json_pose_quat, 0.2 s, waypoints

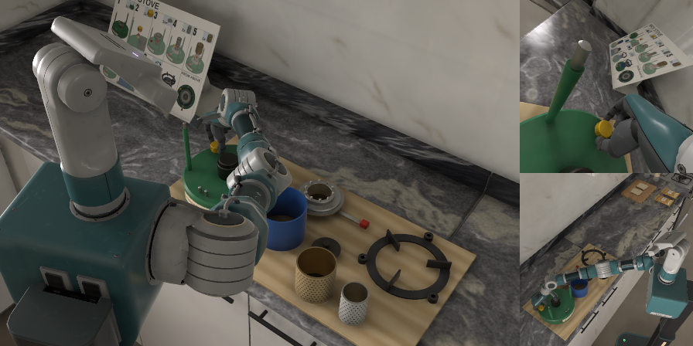R 723 79 90, 0 0 -100, 71 71 0, 19, tips 14 23 124, 15 69 125, 7 45 69, -10 42 62, -21 41 56. Base. Camera -463 -373 1150, 71 20 -68, 26 -96 0
{"arm": {"position": [0.723, 0.079, 0.090], "rotation": [0.001, -0.383, -0.924, -0.001], "gripper": 0.019, "thumb": [0.014, 0.023, 0.124], "index": [0.015, 0.069, 0.125], "middle": [0.007, 0.045, 0.069], "ring": [-0.010, 0.042, 0.062], "little": [-0.021, 0.041, 0.056]}, "base": [0.000, 0.000, 0.000]}

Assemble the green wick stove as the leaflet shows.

{"arm": {"rotation": [0.001, -0.384, -0.924, -0.001], "gripper": 0.021, "thumb": [0.006, 0.023, 0.124], "index": [0.023, 0.070, 0.125], "ring": [-0.010, 0.042, 0.061]}}
